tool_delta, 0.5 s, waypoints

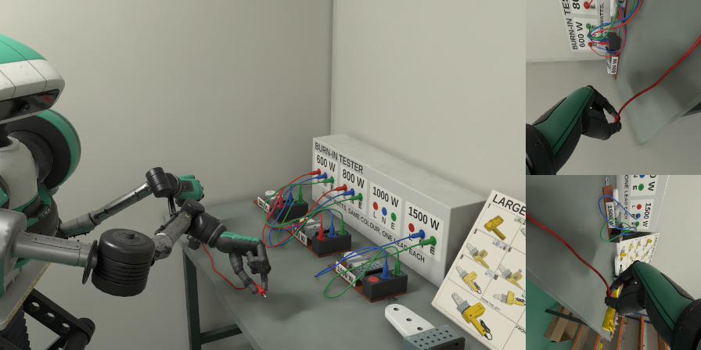R -21 668 1130, 33 65 -68, 91 -4 41, 1, tips 15 34 125, 16 58 126, 7 44 67, -10 42 59, -22 40 54. L -240 667 1609, -29 65 70, -91 6 -42, 2, tips 14 -34 125, 16 -57 126, 7 -44 67, -10 -42 60, -22 -41 54. Base. Camera 1559, -1 34 94, 100 2 0

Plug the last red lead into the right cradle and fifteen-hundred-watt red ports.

R500500500500500500499t501507498i501492498m500500500r500500500l501500500 L500500500500500500498t501493498i501507498m500500500r500500500l500500499 B513502507
